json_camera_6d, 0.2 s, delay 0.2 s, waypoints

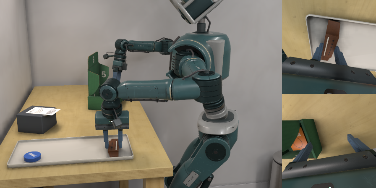R -137 -61 1833, -17 98 11, 11 -9 99, 110. L -95 173 1160, 1 90 44, -100 3 -4, 34. Base. Camera 512, 0 -96 -27
{"right": {"position": [-0.137, -0.061, 1.833], "rotation": [-0.980, -0.176, 0.088, 0.105, -0.090, 0.990], "gripper": 0.110}, "left": {"position": [-0.095, 0.173, 1.160], "rotation": [0.047, 0.442, -0.896, -0.999, 0.026, -0.040], "gripper": 0.034}, "base": [0.000, 0.000, 0.000]}

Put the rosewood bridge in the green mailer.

{"right": {"position": [-0.137, -0.057, 1.835], "rotation": [-0.981, -0.171, 0.086, 0.106, -0.112, 0.988], "gripper": 0.110}, "left": {"position": [-0.095, 0.101, 1.208], "rotation": [0.047, 0.442, -0.896, -0.999, 0.025, -0.040], "gripper": 0.028}, "base": [-0.001, 0.000, 0.000]}
